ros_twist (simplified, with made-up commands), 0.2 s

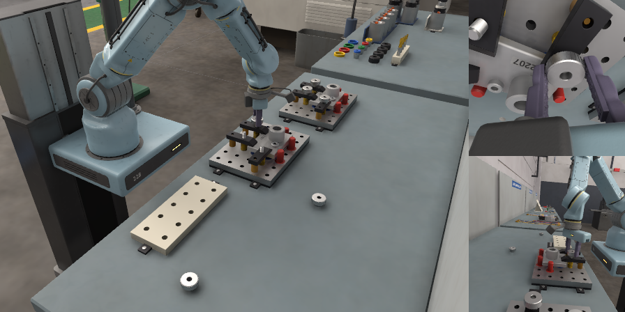R 403 264 93, 1 1 -100, -62 79 0, 35. Base. Camera 871 -672 667, -42 72 -56, 86 51 0

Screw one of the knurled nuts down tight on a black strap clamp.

twist: {linear: {x: -0.011, y: -0.002, z: 0.000}, angular: {x: 0.00, y: 0.00, z: -0.65}}
gripper: {position: 0.000}
cmd_vel: {linear: {x: 0.000, y: 0.000}, angular: {z: 0.00}}
